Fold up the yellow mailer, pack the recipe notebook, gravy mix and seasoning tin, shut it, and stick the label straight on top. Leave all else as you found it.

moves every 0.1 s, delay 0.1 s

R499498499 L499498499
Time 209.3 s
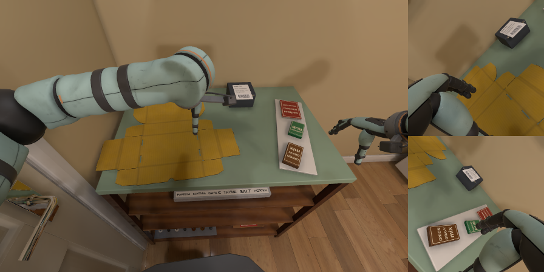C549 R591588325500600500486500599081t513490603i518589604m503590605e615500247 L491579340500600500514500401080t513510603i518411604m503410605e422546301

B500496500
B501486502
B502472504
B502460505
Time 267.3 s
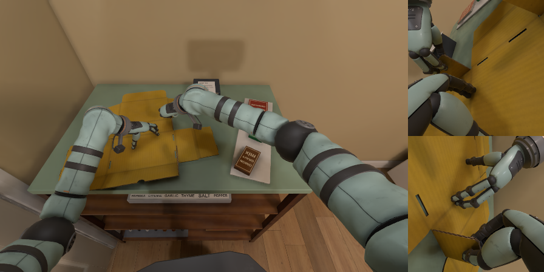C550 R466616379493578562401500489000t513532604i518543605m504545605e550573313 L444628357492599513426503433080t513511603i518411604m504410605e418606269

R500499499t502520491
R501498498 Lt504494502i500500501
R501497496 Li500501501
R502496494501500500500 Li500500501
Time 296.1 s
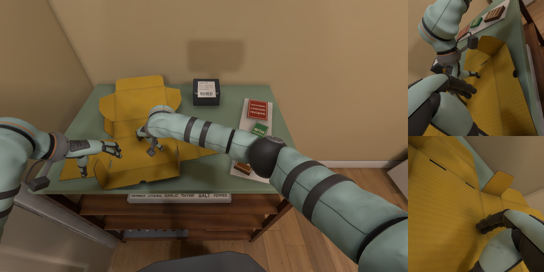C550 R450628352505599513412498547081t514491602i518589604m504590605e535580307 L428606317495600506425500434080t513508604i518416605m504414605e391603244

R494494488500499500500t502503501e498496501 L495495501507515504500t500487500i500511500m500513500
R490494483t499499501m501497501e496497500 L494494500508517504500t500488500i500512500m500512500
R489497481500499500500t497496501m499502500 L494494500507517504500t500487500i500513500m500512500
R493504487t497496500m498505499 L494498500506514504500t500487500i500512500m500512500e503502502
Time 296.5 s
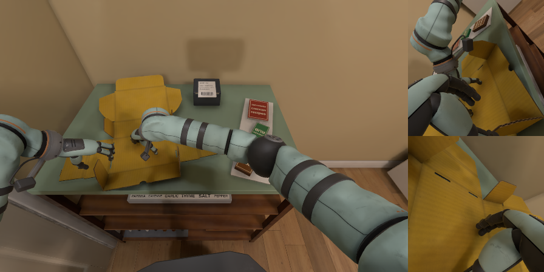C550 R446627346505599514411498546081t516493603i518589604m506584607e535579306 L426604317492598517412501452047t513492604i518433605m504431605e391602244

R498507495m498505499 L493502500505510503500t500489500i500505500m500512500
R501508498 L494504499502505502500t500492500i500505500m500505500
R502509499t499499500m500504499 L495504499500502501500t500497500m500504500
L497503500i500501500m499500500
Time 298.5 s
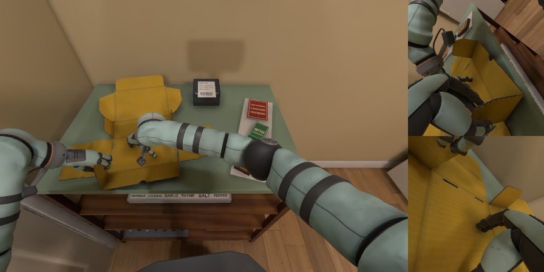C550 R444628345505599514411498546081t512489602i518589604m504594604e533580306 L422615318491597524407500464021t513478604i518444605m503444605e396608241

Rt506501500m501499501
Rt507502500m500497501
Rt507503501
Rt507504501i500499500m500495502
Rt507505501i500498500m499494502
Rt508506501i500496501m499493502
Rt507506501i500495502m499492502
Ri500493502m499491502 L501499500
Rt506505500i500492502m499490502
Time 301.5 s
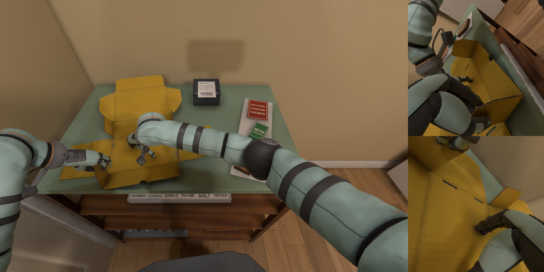C550 R444628345504599514411498546081t514490602i518584606m503588606e533580306 L422614318491597524407500464006t513472604i518452605m503453606e396608241

Li500505500m500505500
L501499501t500496500i500505500
Rm501498501 Lt500496499i500503499m500502499
Rt501504500m501499500 Lt501487495i499507496m500504497
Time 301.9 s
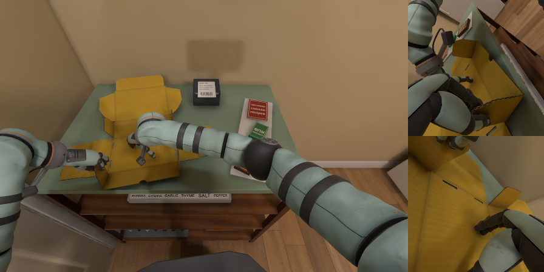C550 R444628345504599514411498546081t514490602i518584606m503588606e533580306 L422614318491597524407500464001t513470605i518457606m503456606e396608241

Rt501503500 Lt502480491i499511494m500506496
Lt502480491i499511494m501507496
Rm501500500 Li499512495m501509496
hold
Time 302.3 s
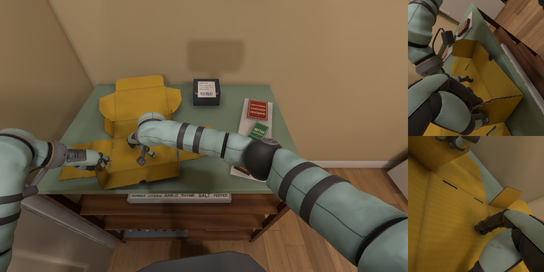C550 R444628345504599514411497546081t514490602i518584606m504588605e533580306 L422614318491597524407500465000t513468604i520458605m504456605e396608241

Rt500504501 L501498500
Rm500501500 L501499500
L501499500t502479491
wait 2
Rm500502500
hold
L500498501t503479491i494511494
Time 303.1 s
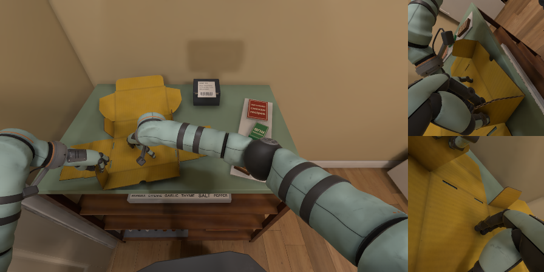C550 R444628345504599513411498546081t514490602i517584606m504589605e533580306 L422614318491597524407500464000t513469604i522460604m503457605e397608241

L500498503499500500500
Rm500501500 L499498506498500499500
L499497509496500499500
L498498512495500499500
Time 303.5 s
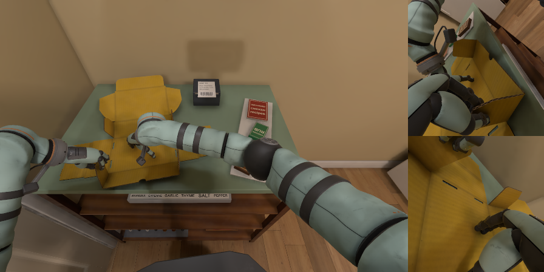C550 R444628345504599513411498546081t514490602i517584606m504590605e533580306 L422614320492597522407500465000t513469604i520459604m503457606e396608243

L497499515495500498500
L496501518494500497500
L496503519493500497500e503492521
L497506519493500498500
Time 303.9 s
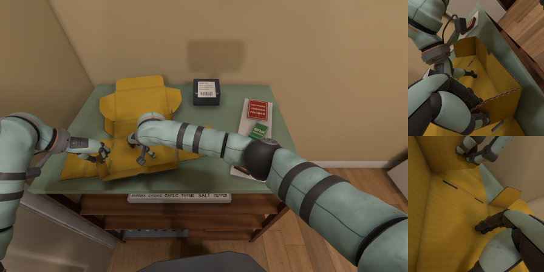C550 R444628345505599513411498546081t514491602i517584605m504590605e533580307 L420614326496599513406500465000t514469604i519459604m503457606e394603250

L497509519493500498500
Rm500499499 L496511517493500498500
L497512515494500498500
Rm500499500 L498512512496499499500
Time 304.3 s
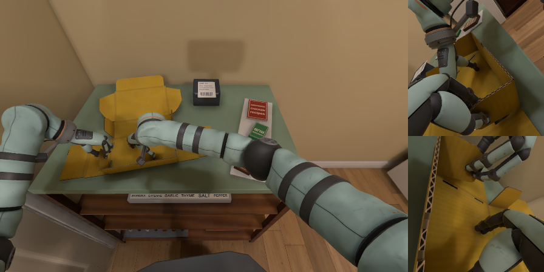C550 R444628345505599513411498546081t514491602i517584605m504590605e532580306 L419618333500600501406500465000t514469604i519460604m503457606e395599259

Ri502489502 L499511509498500500500
L499509506
L500507504
hold
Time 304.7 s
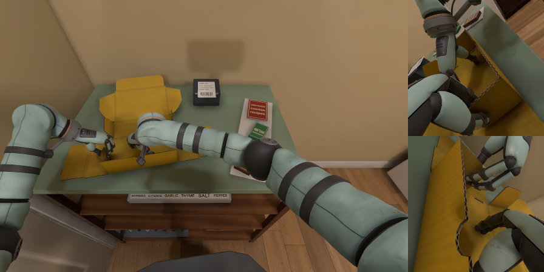C550 R444628345505599513411498546081t514491602i517584605m504589605e533580306 L418622336500600498406500465000t514469604i519460604m503457606e397598263

Rt500503500
L501498498t503479491i497510495m501508495
L501493495501500500500
L502490492503500501500
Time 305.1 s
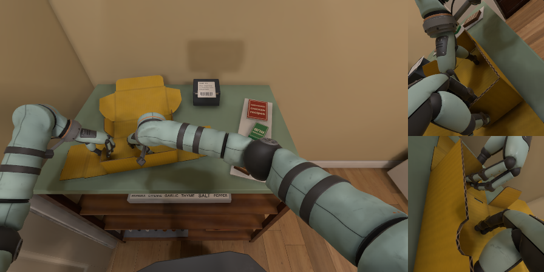C550 R444628345504599513411498546081t514490602i518584606m504589605e533580306 L418621336500600498406500465000t514469604i519459604m504457605e397598263

L503490490505500501500
L503491489505500502500
Rt500504501 L503492488505500502500e499508487
L504492487506500502500m499506497
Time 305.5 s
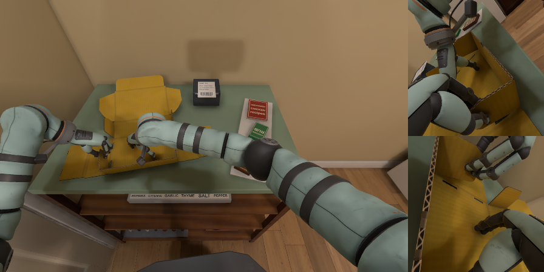C550 R444628345504599514411497546081t514490602i518584606m504589605e533581306 L419617331497600505406500465000t514469604i519459604m505458604e395600258

L504493486506500502500
L503496490504500501500t504478490
Ri501490502 L502498496
hold
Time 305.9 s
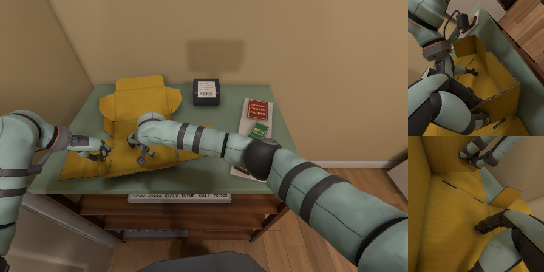C550 R444628345504599513411498546081t514490602i518584606m504589605e533580306 L420615327495599513406500465000t514469604i519459604m504458604e395603252

L501499500
hold
Rt499504501
hold
Lt503485495i497507497m500504498
Rt499504500 Lt501496499i499502499m500501499
Lt500501500i501500500m500499500
Lt500501500i501499500m500499500
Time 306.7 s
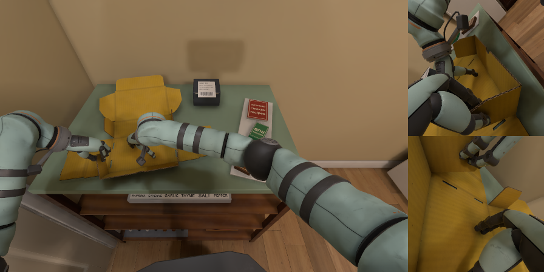C550 R444628345504599513411498546081t514490602i517584606m504589605e533580306 L420614327496599513406500465000t513471605i519458605m504457604e395603251

Lt500501499i501498499m500498500
Ri502490502 Lt500502500i501497500m500497500
Lt500506499i501491500m500491500
Lt500508500i500488501m500490501
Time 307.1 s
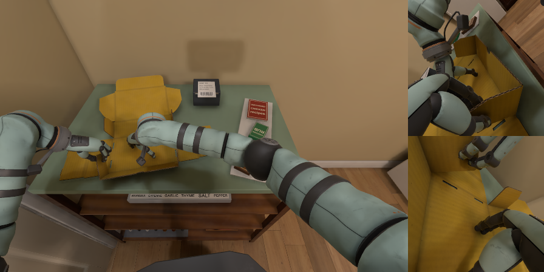C550 R444628345504599513411497546081t514490602i517584606m504589605e533581306 L420614327496599513406500465005t513472604i520456604m504454604e394603251

Lt500505500i499490501m500492501
Rt499504501 Lt500501501i498494501m500495501
L500498501
Rt499505501 L500495501
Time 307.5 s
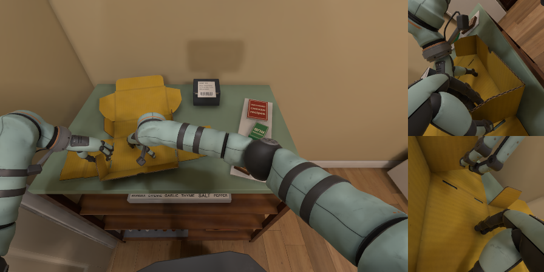C550 R444628345504599513411498546081t514490602i517584606m504589605e533581306 L420614327496599513406500465021t513478605i519445605m504445605e394603252

L500489503
L499480507
R503508501 L497476514501500501500
R503505501 L495477524505501502500e503489521
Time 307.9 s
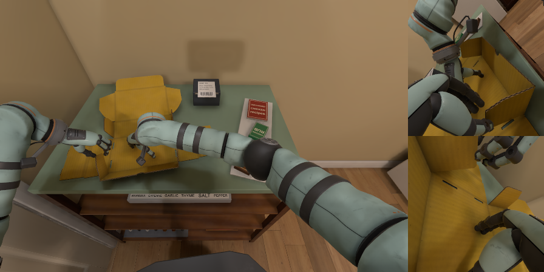C550 R444628345505599513411498546081t514491602i518584606m504589605e533580306 L420608329495599513406500465020t513477605i518444606m504444606e392599254

R504499501 L493482533510502503500
R507488499500502499500 L491490541515503505500
R512476496500506500500t499499501i500492501 L490496545519504506500
R518467491499512500500t500495501i499506499 L490498544520504506500
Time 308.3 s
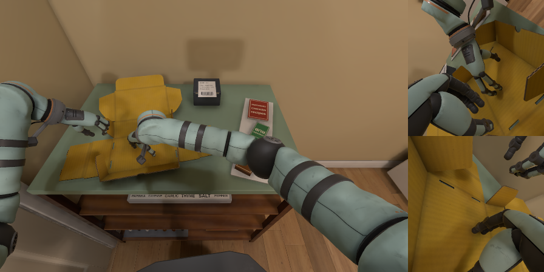C550 R446625343505599513413499549075t513495603i519576607m504589605e535580306 L416602344491595529405501469020t513477605i518444606m504444606e396596263

R521467487498516499500i499512497 L491501539518504506500e524502518
R515474484496518498500i499512497 L494508527513502505500
R508483482493520498500t500499500 L496514516508501503500
R502490480491520498500 L498516507
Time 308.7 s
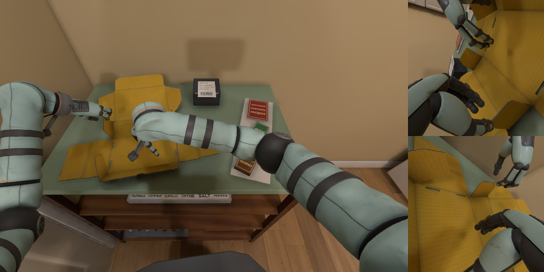C550 R453613338509599507427502568081t513490603i518587605m504589605e539578308 L411604360487586550404500474020t513477605i518444606m504444606e405596270

R500496477491520498500 L500516501502500501500
R504502474494520500500 L501516498
R507509472498518502500 L502513498
R507518476501514502500 L502509499
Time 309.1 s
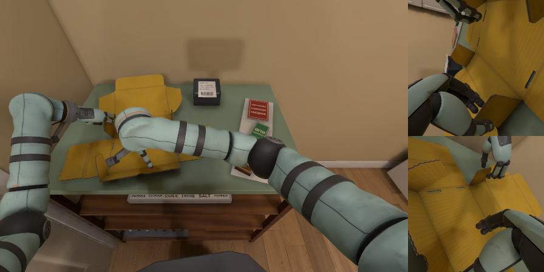C550 R455614326509599493453510588081t513489603i518589604m504589605e536582305 L411613361486584552403500474020t513477605i518444606m504444606e408600269

R505525484501509501500 L501506499
R503527493e503510494
R501524499500501500500e503505497
R501515501
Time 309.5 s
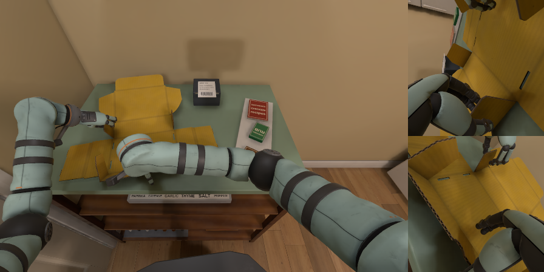C550 R456624322507600493461509591081t513489603i518589604m504589605e536587302 L411615362486584552403500474020t513477605i518444606m504444606e408600268

R501507501
R501502500
Rm500501500
hold
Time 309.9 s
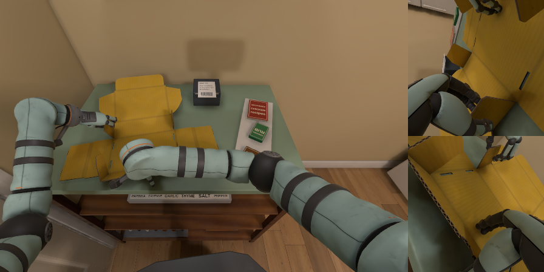C550 R455627323507600494461508592081t513489603i518589604m504589605e536588302 L411615362486584552403500474020t513477605i518444606m504444606e408600269

hold
hold
Rm500500501
R501502500 L502498499t499493500i500505500m500505500
R501504502 L503498500t499492500i500506500m500506500
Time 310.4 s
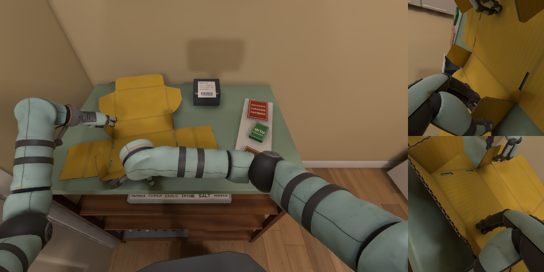C550 R455627323507600495461508592081t513490603i518589604m504590605e536588302 L411615362486584552403500474020t513477605i518444606m504444606e408600269

R501506503m500501501 L504499500i500506500m500506500
R502508502 Lt500493499i500506499m500506499
R502509501m500503502 Lt500493500i500506500m500506500
R503508502496497498500m500504502 L501499501t500494500i500506500m500505500
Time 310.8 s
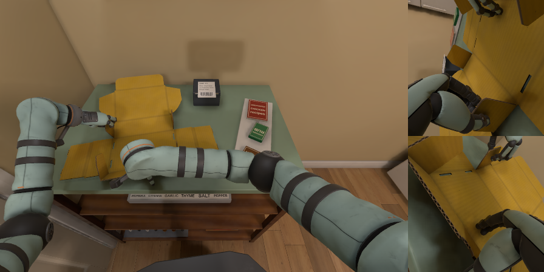C550 R455627324506600496461506592081t513489603i518589604m504587605e536588303 L412615362486584552403500474003t512468605i518452605m504452605e408601270

R504507503494492497500 Lt500498500i499505500m500505500
R505506505492488496500m500505501 L501500502t501492497i499504498m500502498
R506506506490486495500m500506501 Lt502483493i499508496m500504497
R506506507490485495500m500507501 Lt503476488i499512493m500506496
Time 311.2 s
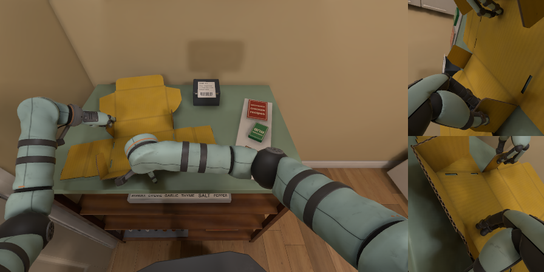C550 R456626326510599493449511585081t513489603i518589604m503586605e537587305 L412615363486584552403500474000t512467605i518455606m504454606e408600270

R506506506490485494500m500508501 Lt503478489
R506506506490485493500m500510501 Lt503478490i498514493m500508496
R505506507490485493500m500511500 Li498514494
R505506507490486492500t498502501m500513500
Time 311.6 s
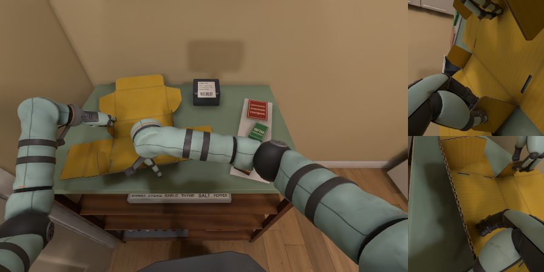C550 R457625328519597488433522571081t514488603i518589604m503584606e539583307 L412615363486584552403500474000t512465604i515455605m503454605e408600270

R505506507491486492500m500514499
R504506507492485492500m500515499
R504506507493485491500t497503501m500517498 L501498500501500500500
R504506507493485491500m500519497 L501498496502500500500
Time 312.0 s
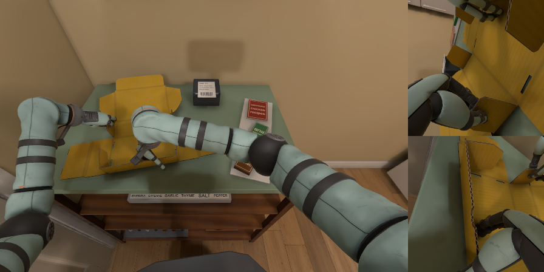C550 R458624330531594486422533552081t514489603i518589604m504583606e536579308 L412615363486584552403500474000t512465604i516455605m503454605e408600270

R504506506494484492500m499520497 L502498492503500501500
R504507506496484494500m499522496 L503499488505500502500
R505508505497485495500t497500500m498522496 L504500486507500502500e505517482
R505508504497488496500m498523495 L504501484507500501500e507517480
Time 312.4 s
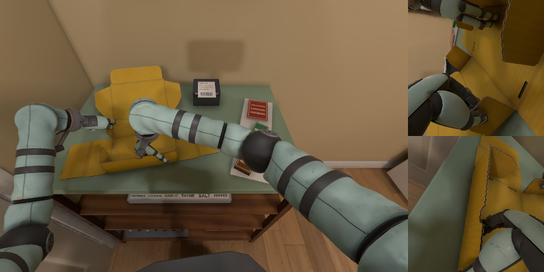C550 R459623333540591491414540532081t514491604i517589604m505584606e531575308 L413614358484580558403500474000t512465604i516455605m503454605e408604265

R505509504497491497500m497523495 L504503484507500501500
R504509502498495497500t497499500m497524494 L504505485507500502500
Rm497525494 L504507485507500502500
R505509501m497524494 L504509486506500502500
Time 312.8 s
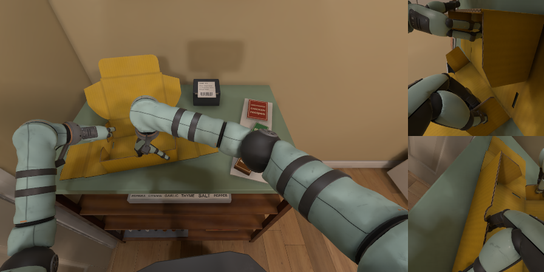C550 R459623334540591495411541522081t513490603i518589604m504588605e530575308 L414616352482572567403500474000t511465605i516455605m503455605e412611256

Rm497522494 L504510487506500502500
L504510489505500501500
L502510491504500501500
Rt498499500m497513497 L502508494
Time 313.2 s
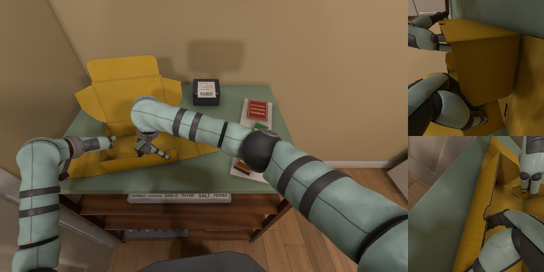C550 R459623334539592495411539522081t512490603i518589604m504598603e531575308 L415620347480565573404500474000t511465604i516455605m503455605e415617248

Rm497509499 L502507496
Rm497504500
Rm497502501 L500502499
Rm497500502
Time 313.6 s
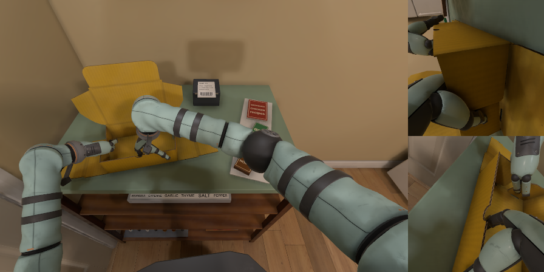C550 R458623334538592495410538522081t513489603i518589604m504601602e531576308 L416622346480564574404500474000t511465604i516455605m503455605e417618245

Rm497498502
Rm497496503
Rt498501500m497494503
Rm497492504
Rm498491504
Rm498489504
Rt498502500m498487505
Rm498486505
Rt498503501m498484505
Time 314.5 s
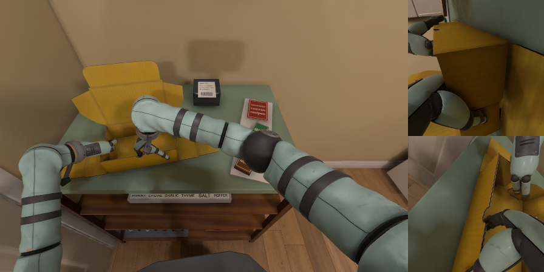C550 R458623334538592495410538522081t513489603i518589604m503598603e532576308 L416622346480564574404500474000t511465604i516455605m503455605e417618244

Rt498503501m499483505
Rt498504501m499481505 Lt503478490i500515493m501506498
Rm499480505
Rt499504501m499478505
Rt499504501m499477505 Li496513494
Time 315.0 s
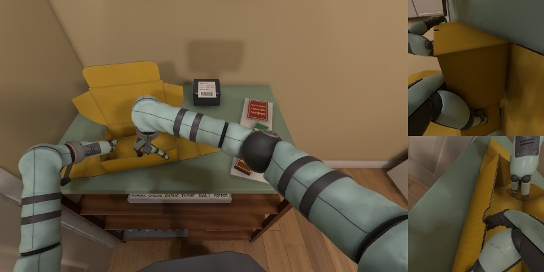C550 R458623334538592495410538522081t512491603i518589604m503597603e532576308 L416622346480564574404500474000t511465605i521456605m504455605e418618244

Rt499504501m500477504
Rm500483503
Rm501496501 Lt505478489
Rm501511499
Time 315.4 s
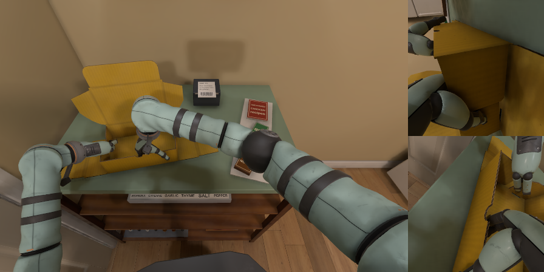C550 R459623334540592494411540522076t513494604i518591603m502574608e531575308 L416622346480564574404500474000t510465604i517455605m504455605e417618244

Rm501515498 Lt505478490i499515493
Ri500497501
Rt498500500m500511498
Ri500496502m500511498 Li496513494
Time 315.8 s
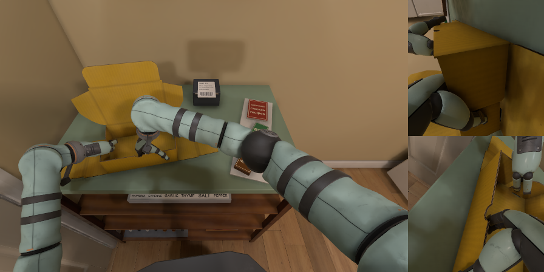C550 R459623334540591494411540522080t513494604i518592603m503582607e531575308 L416622346480564574404500474000t511466605i520456605m504455605e417618244

Ri499495502m500512498
Rt498500499m500513497
Rt498500499i499494502m500514497 Lt507477490i502515493
Rt498499499m500515497
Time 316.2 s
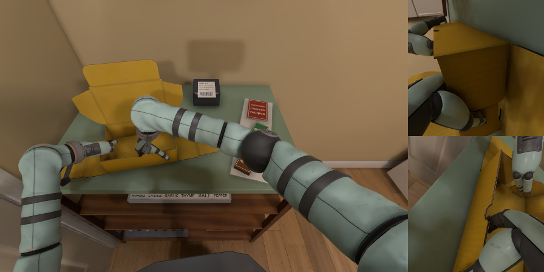C550 R459623334540591494411540522081t513494604i518591603m503584605e530575308 L416622346480564574404500474000t509465604i514455605m504455605e417618244

Rm500515497
Rt499500499i499493502 L500502500t506481492i499512495m500505498
Rt499501500m500515498 L499504500499499500500t505483493i498510496m500504498
Rt499502501m500515498 L499506501499498500500t505484494i497508496m500503498
